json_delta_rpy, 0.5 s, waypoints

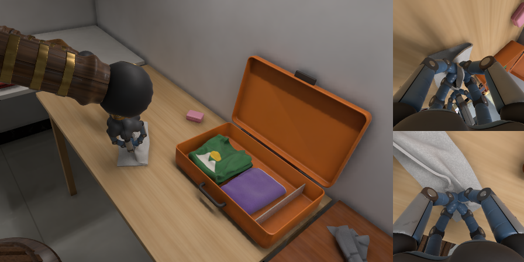R 660 -23 53, 25 9 -97, -36 -92 -18, 3, tips 0 -13 175, 12 -2 175, -6 9 174, -9 -3 172. L 735 143 65, 35 -54 -77, 93 31 21, 6, tips 0 13 175, 12 -2 173, 2 -12 174, -11 3 173. Base. Camera 249 -861 850, 52 59 -61, 79 -61 8

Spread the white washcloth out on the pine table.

{"right": {"position": {"x": -7.5, "y": 3.3, "z": -16.0}, "rotation": {"roll": -0.5, "pitch": 0.0, "yaw": -0.2}, "grip": 0.00, "thumb": {"thumb_x": 0.0, "thumb_y": 14.1, "thumb_z": -9.6}, "index": {"index_x": -22.3, "index_y": 2.6, "index_z": -15.7}, "middle": {"middle_x": 5.9, "middle_y": -22.1, "middle_z": -16.1}, "ring": {"ring_x": 17.0, "ring_y": 3.6, "ring_z": -12.3}}, "left": {"position": {"x": -12.6, "y": 9.8, "z": -26.0}, "rotation": {"roll": -2.4, "pitch": -3.2, "yaw": 2.3}, "grip": 0.00, "thumb": {"thumb_x": 0.0, "thumb_y": -13.2, "thumb_z": -8.7}, "index": {"index_x": -20.4, "index_y": 2.1, "index_z": -13.1}, "middle": {"middle_x": -1.5, "middle_y": 22.1, "middle_z": -15.3}, "ring": {"ring_x": 19.6, "ring_y": -3.7, "ring_z": -13.6}}, "base": {"forward": -0.1, "left": 0.5, "turn_left": 0.0}}
